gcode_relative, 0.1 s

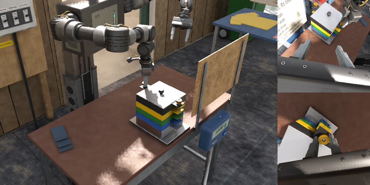R 437 -54 227, -2 1 -100, -64 77 2, 29. L 488 210 399, 20 -67 -71, -96 -28 0, 71. Base. Camera 1167 -1180 1049, -47 69 -55, 82 57 1

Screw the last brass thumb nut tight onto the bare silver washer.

T1 G91 G1 X0.0 Y0.0 Z0.0 A0.0 B0.0 C-4.5 S23.8
